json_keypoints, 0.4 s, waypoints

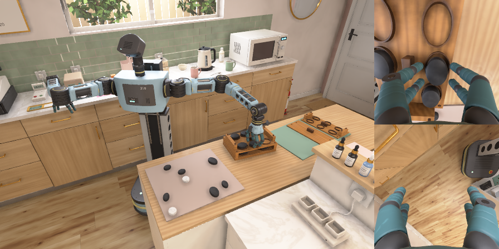R 78 -591 182, 0 0 -100, 0 100 0, 112, tips 19 -66 131, 19 66 131, -19 66 131, -19 -66 131. L 189 706 90, 0 0 -100, 86 51 0, 49, tips 18 32 131, 19 -33 131, -19 -33 131, -19 33 131. Base. Camera 1302 514 916, -83 -16 -54, -16 99 -4
{"right": {"points": [78.4, -590.8, 301.7, 78.2, -656.6, 181.7, 78.2, -524.9, 181.8], "thumb": [18.6, -65.8, 131.2], "index": [18.6, 65.7, 131.2], "middle": [-18.6, 65.7, 131.2], "ring": [-18.6, -65.7, 131.2]}, "left": {"points": [188.5, 705.9, 209.7, 218.3, 723.5, 89.7, 158.9, 688.6, 89.6], "thumb": [18.3, 32.4, 131.4], "index": [18.6, -32.7, 131.2], "middle": [-18.6, -32.8, 131.2], "ring": [-18.6, 32.9, 131.0]}, "base": [0.0, 0.0, 0.000]}

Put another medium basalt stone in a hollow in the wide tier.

{"right": {"points": [78.4, -590.8, 301.8, 78.1, -656.4, 181.7, 78.1, -524.7, 181.9]}, "left": {"points": [188.6, 705.7, 205.8, 217.4, 722.6, 85.9, 160.4, 689.1, 85.7], "thumb": [18.3, 29.5, 131.4], "index": [18.6, -29.9, 131.2], "middle": [-18.6, -29.9, 131.2], "ring": [-18.6, 30.1, 131.0]}, "base": [-0.1, 0.1, 0.000]}
